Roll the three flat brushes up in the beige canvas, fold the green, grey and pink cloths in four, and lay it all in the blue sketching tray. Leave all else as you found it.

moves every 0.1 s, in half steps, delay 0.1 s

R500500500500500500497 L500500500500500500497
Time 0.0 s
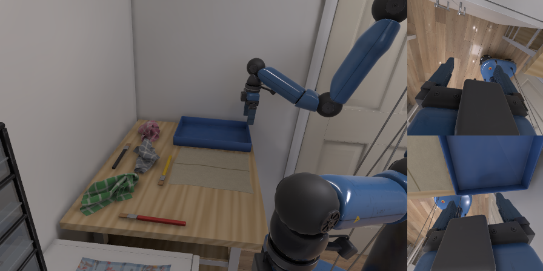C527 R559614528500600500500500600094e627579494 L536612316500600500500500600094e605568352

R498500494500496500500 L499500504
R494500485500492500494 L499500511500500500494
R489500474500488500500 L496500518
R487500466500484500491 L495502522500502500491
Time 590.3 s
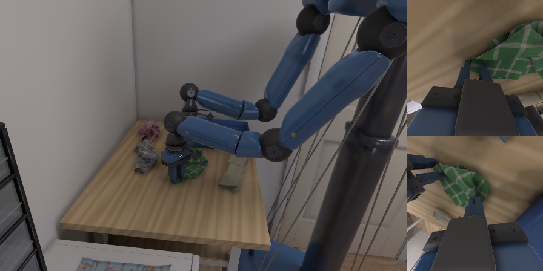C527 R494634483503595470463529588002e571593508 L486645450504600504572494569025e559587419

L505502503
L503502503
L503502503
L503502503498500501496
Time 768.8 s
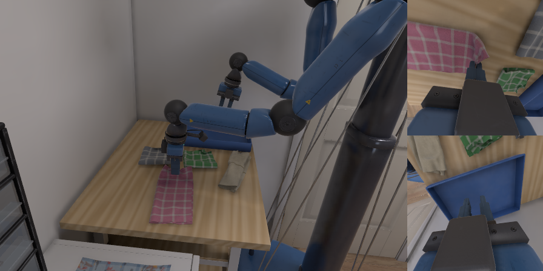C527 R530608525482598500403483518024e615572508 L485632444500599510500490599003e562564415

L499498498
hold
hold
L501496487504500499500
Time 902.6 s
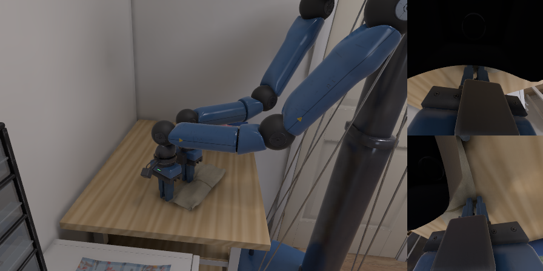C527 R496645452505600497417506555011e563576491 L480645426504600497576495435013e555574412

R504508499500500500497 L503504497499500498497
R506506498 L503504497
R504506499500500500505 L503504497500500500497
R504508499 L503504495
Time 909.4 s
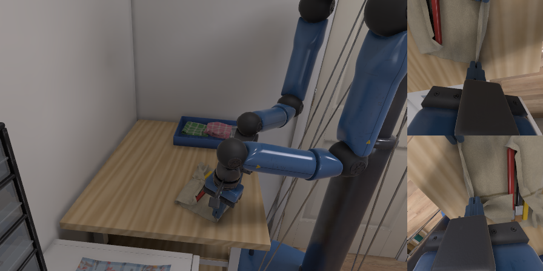C527 R534638430487597481414499551002e593585502 L520638402495598517584514447002e602586403

R503514495 L505514497
R503514495 L506514498
R503512497 L504512499
R503510497 L504510499
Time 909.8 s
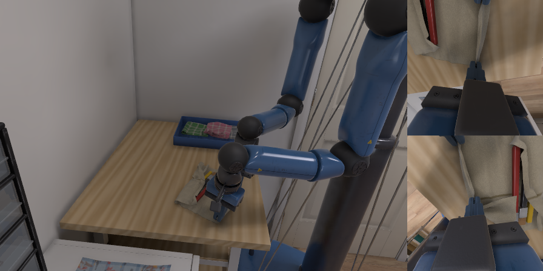C527 R535641429488597481414499551002e593585502 L521641401494599516584513447002e603586404

R501508498 L504508499
R502506499 L504508499
R502504499 L504506499
R502504499 L502504499
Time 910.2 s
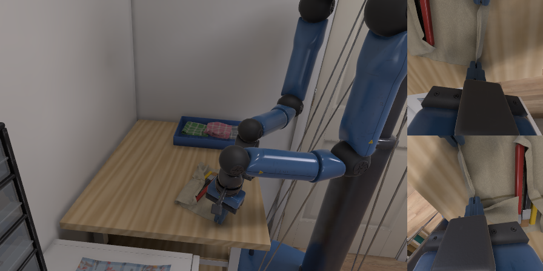C527 R536643428488597481414499551002e593585502 L522643401494599516584513447002e604586404

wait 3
R500500500500500500510
R500500500500500500506
R500500500500500500509
hold
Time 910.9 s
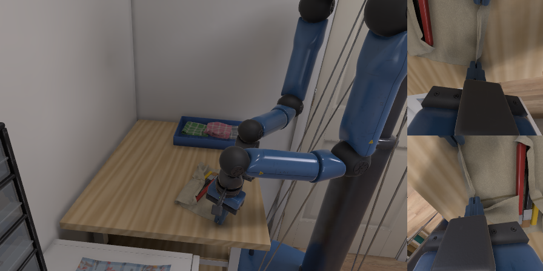C527 R536644428488597481414499551002e593585502 L522643401494599516584513447002e604586404

hold
hold
hold
hold
R500498500500500500506
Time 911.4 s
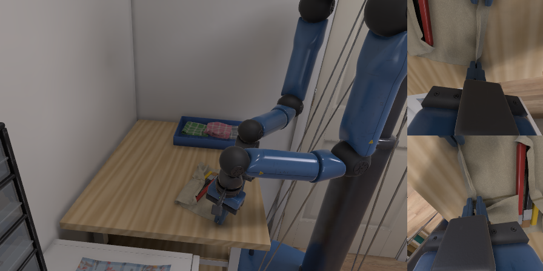C527 R536644428488597481414499551011e593585502 L522643401494599516584513447002e604586404

hold
hold
hold
R502500499500500500505
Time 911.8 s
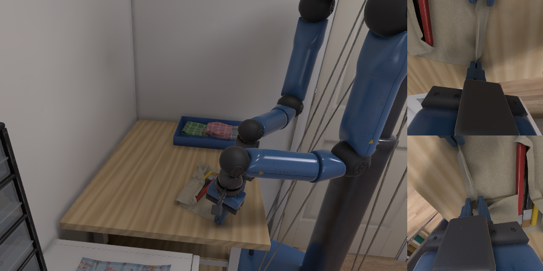C527 R536643428488597481414499551017e593585502 L522643401494599516584513447002e604586404

hold
hold
hold
R504500499
R509500496
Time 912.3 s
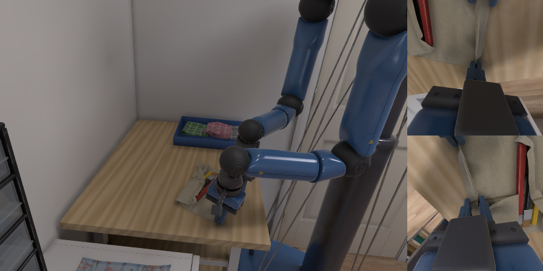C527 R536643428488597481414499551022e593585502 L522643401494599516584513447002e604586404

R513498493
R514496492
R511492495
R508486498
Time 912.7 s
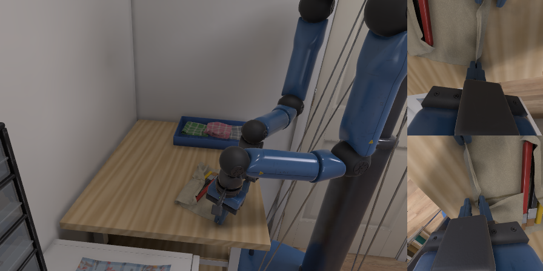C527 R539643427488597481414499551022e594585502 L522643401494599516584513447002e604586404

R504476501
R503468503
R501466504
R502472506
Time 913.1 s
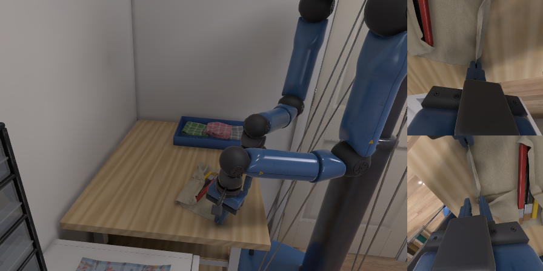C527 R540637427488597481414499551022e594585502 L522643401494599516584513447002e604586404

R502480506500502500500
R498488507500504500500
R494492508501508498500
R492494508501514498500
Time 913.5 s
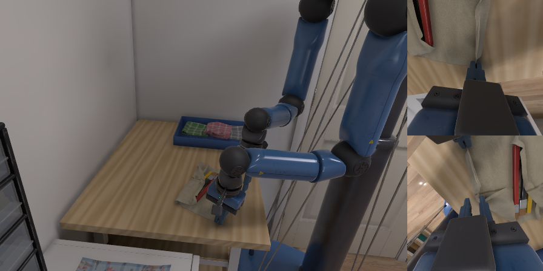C527 R539634429487598482415499553022e594585503 L522643401494599516584513447002e604586404

R489494507499520496503
R486496510498526494500
R484496510500528494500
R485496512500530494500
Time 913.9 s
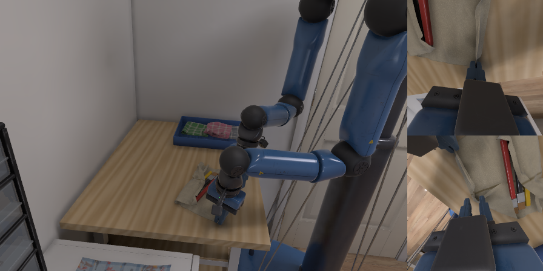C527 R537632431488598484425502567022e593585502 L522643401494599516584513447002e604586404

R483496513500534494500
R483498513500534494500
R482498511500534494500
R482498511498534492500
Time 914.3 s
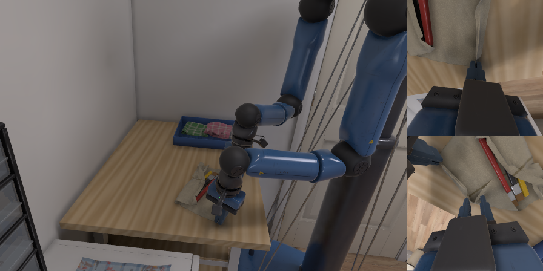C527 R533632433489599487445505583025e592585501 L522643401494599516584513447002e604586404

R484498510498532492500
R487500512500530494500
R486500510501530496500
R488500509500530494500
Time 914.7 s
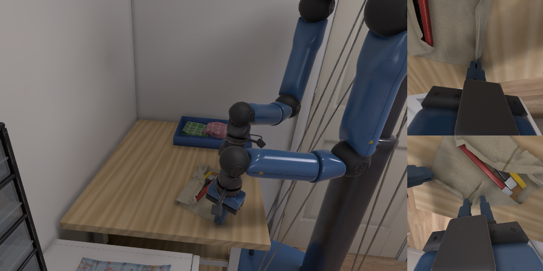C527 R529632436491599489467508594025e589585499 L522643401494599516584513447002e604586404

R488502509500530494500
R486502510500530494500
R486504510498532494500
R488504509498532494500
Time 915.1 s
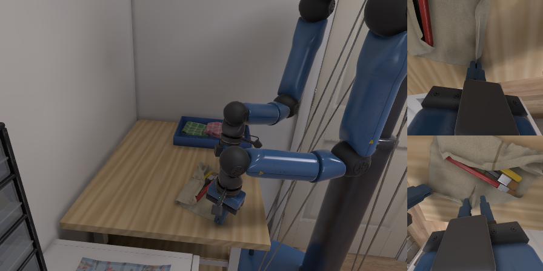C527 R526632438494599490490509599025e587584498 L522643401494599516584513447002e604586404

R488504509500532494500
R488504509500530494500
R490504509500526494500
R491506506498522494500
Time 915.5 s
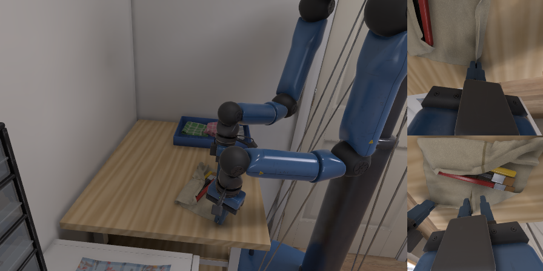C527 R524633440496600491514509599025e585584497 L522643401494599516584513447002e604586404

R493504506499518496500
R495502505499512498500
R499500502500506500500
R500500500
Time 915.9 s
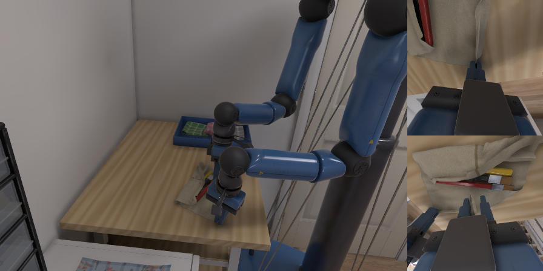C527 R522634441498600491526509596025e584583497 L522643401494599516584513447002e604586404

hold
hold
R509512494
R515524488
R517530485
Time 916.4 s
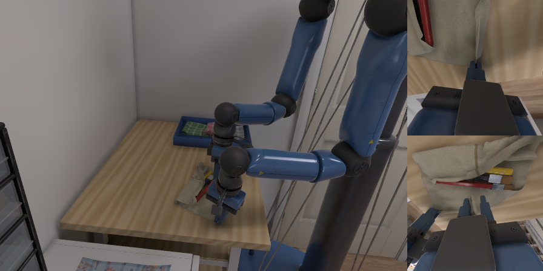C527 R523635440498600491526509596025e585584497 L522643401494599516584513447002e604586404

R515530488
R511524493
R503516497
R500512500
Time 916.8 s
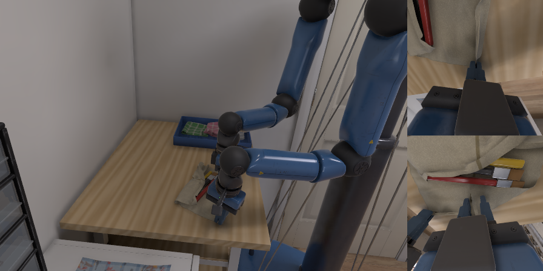C527 R526641438498600491526509596025e586584497 L522643401494599516584513447002e604586404

R500510500
R500508500
R500506500
hold
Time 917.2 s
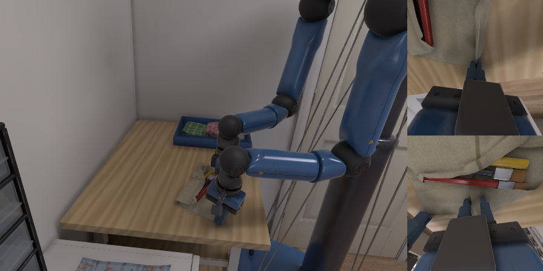C527 R526644438498600491526509596025e586584497 L522643401494599516584513447002e604586404

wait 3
R500502500
hold
R502504499
hold
R500504500500502500497
R501502502
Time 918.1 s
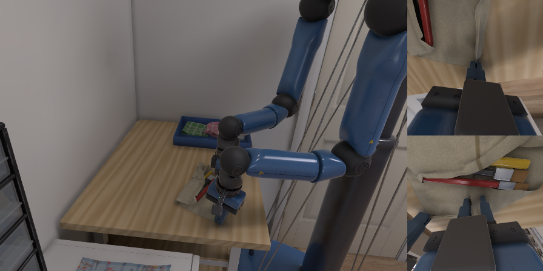C527 R526644438498600491526509596025e586584497 L522643401494599516584513447002e604586404

R503502503499500498494
R503504503
R501502504500500500497
hold
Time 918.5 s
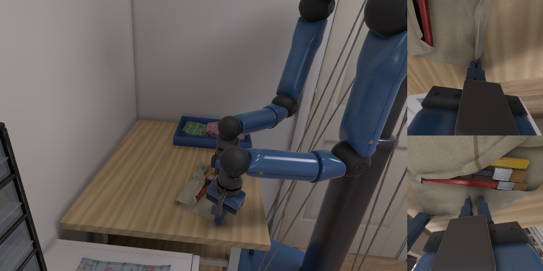C527 R526644438498600491527509596019e586584497 L522643401494599516584513447002e604586404

R501502504500500500496
hold
R501504504500500500497
R501504504
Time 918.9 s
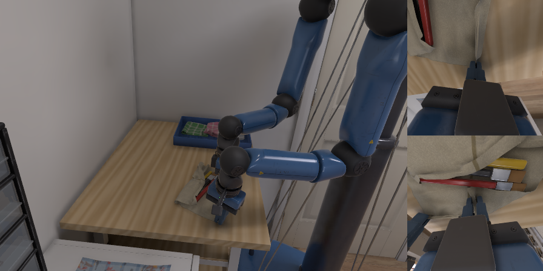C527 R526645439498600492527509596011e586584498 L522643401494599516584513447002e604586404

R501504504500500500497
R502504506
hold
R503504503
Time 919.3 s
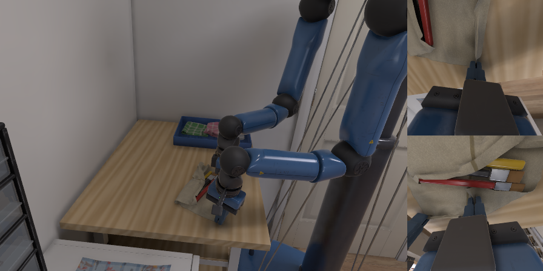C527 R526645439498600491527509596006e587584498 L522643401494599516584513447002e604586404

R503504505500500500497
R501504504500500500504
R501504502500500500504
hold
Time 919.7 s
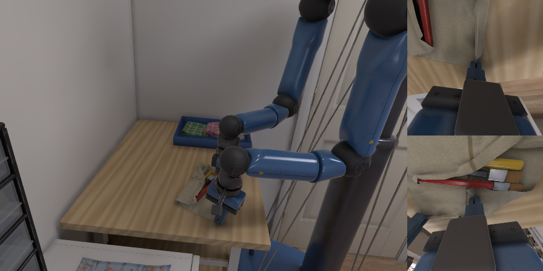C527 R527645440498600491527509596002e587584499 L522643401494599516584513447002e604586404

hold
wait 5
R503498503
R503492503
R502486501
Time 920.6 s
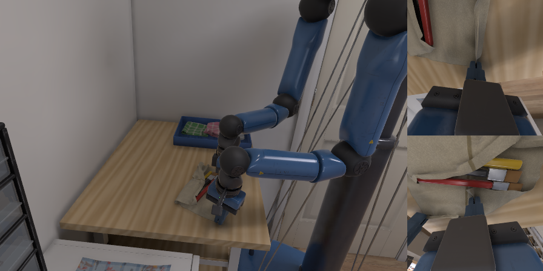C527 R527644440498600491527509596002e587584499 L522643401494599516584513447002e604586404

R502484501
R502486501
R502488501502498499500
hold
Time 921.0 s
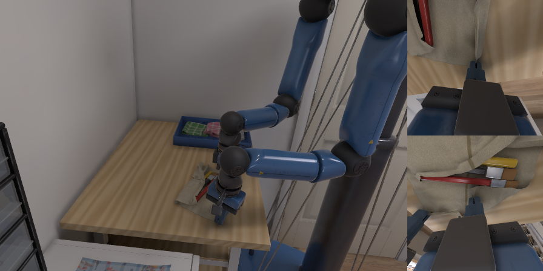C527 R528641441498600492527509596002e588584499 L522643401494599516584513447002e604586404

R500498500500500500500
hold
hold
R502494501499504498500
R505490503499510498500
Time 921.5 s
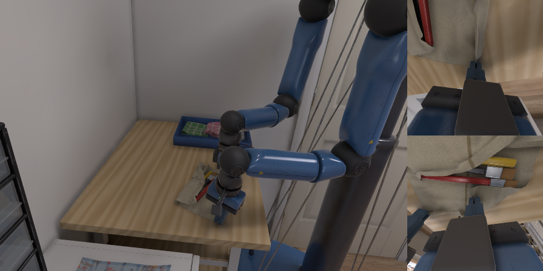C527 R528641441498600492526508596002e588584499 L522643401494599516584513447002e604586404

R507488504499516498500
R511484503499518496500
R511484503501520496500
R512484505500522494500
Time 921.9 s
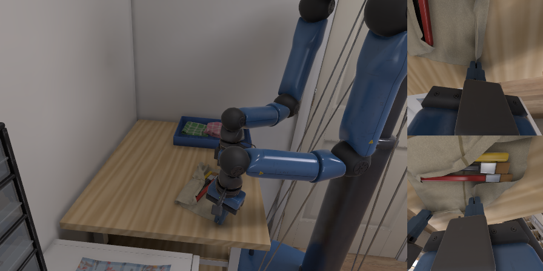C527 R529638441499600492537508593002e589585500 L522643401494599516584513447002e604586404

R514488505500524494500
R514492505501522496500
R512496505501522496500
R512498505501522496500
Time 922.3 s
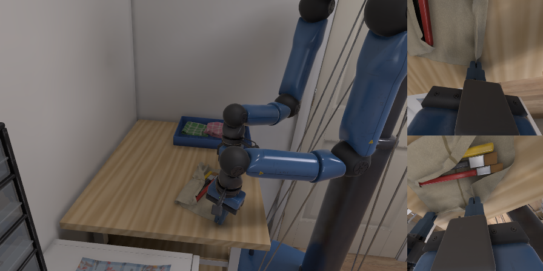C527 R532635442502600492552506585002e589585501 L522643401494599516584513447002e604586404

R511498503501522496500
R511498503500522494500
R513498503500522494500
R514498505501522496500
